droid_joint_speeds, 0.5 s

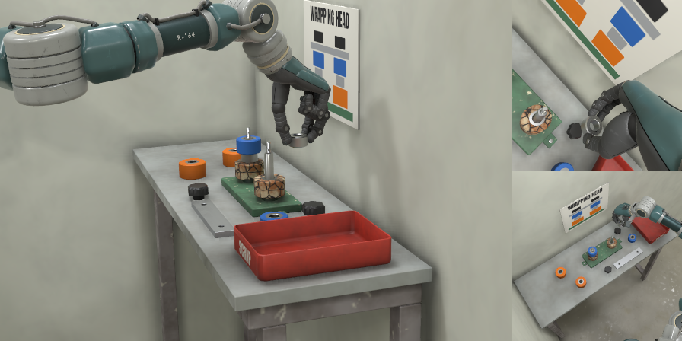R joints 70 86 -64 88 85 -60 6, 523 -515 143, -1 1 -100, 100 -8 -1, 25, tips 15 24 124, 24 64 125, 7 64 125, -10 42 57, -22 41 51. Torso joints 632. Base. Camera -349 -1557 455, 58 77 -26, 79 -61 -3

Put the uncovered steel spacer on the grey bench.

[-0.07, -0.06, -0.44, -0.32, -0.13, 0.50, 0.28, 0.90, 0.000, 0.000, 0.000, 0.000, 0.000, 0.000, 0.000, 0.000, 0.000, 0.000, 0.000, 0.000, 0.000, 0.000, 0.000, 0.003, 0.000, 0.000, 0.000]
